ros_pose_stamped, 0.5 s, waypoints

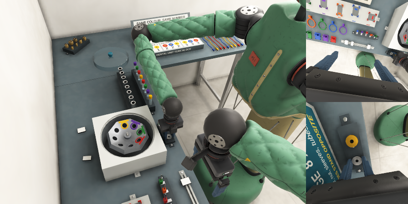R 562 21 24, 0 0 -100, -100 -1 0, 29. L 609 377 350, 0 0 -100, 0 -100 0, 110. Base. Camera 853 607 947, -23 -65 -73, -95 31 2
right_pose: {position: {x: 0.5618, y: 0.0207, z: 0.0240}, orientation: {x: -0.709, y: 0.705, z: 0.000, w: 0.001}}
right_gripper: {position: 0.0286}
left_pose: {position: {x: 0.6091, y: 0.3771, z: 0.3499}, orientation: {x: 1.000, y: 0.000, z: -0.001, w: 0.001}}
left_gripper: {position: 0.1100}
base: {forward: 0.0000, left: 0.0000, turn_left: 0.000}

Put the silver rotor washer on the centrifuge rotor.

right_pose: {position: {x: 0.5622, y: 0.0211, z: 0.0986}, orientation: {x: -0.709, y: 0.705, z: 0.000, w: 0.001}}
right_gripper: {position: 0.0006}
left_pose: {position: {x: 0.6092, y: 0.3772, z: 0.3498}, orientation: {x: 1.000, y: 0.000, z: -0.001, w: 0.000}}
base: {forward: 0.0001, left: 0.0000, turn_left: 0.000}
